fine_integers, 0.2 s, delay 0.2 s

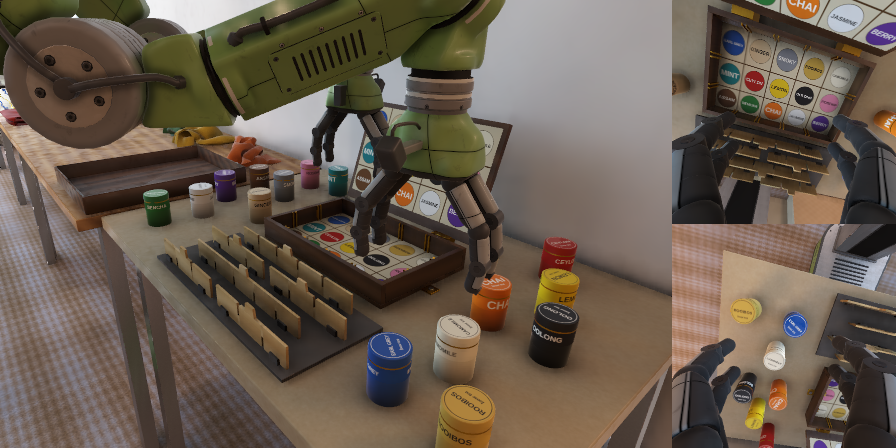R 338 -373 971, -1 0 -100, -23 97 0, 108, tips 18 -62 147, 18 62 147, -18 62 147, -18 -62 147. L 525 -59 969, 0 0 -100, 24 -97 0, 109, tips 18 62 147, 18 -62 147, -18 -62 147, -18 62 147. Base. Camera -14 -642 1189, 60 70 -39, 76 -65 1
33776,-37250,97125,3674,-31124,-47,10830,1842,-6226,14691,1842,6205,14707,-1842,6204,14707,-1842,-6206,14706,52491,-5904,96896,-31173,-3745,31,10882,1842,6241,14682,1842,-6241,14690,-1842,-6241,14691,-1842,6243,14690,0,0,0

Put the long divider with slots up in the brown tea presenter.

37037,-35273,95184,8581,-30214,22,8269,1842,-5207,14651,1842,4356,14664,-1842,4355,14664,-1842,-4357,14664,49365,-5462,94473,-30170,-8645,16,8480,1842,5326,14695,1842,-4528,14691,-1842,-4528,14691,-1842,4529,14690,-13,4,0
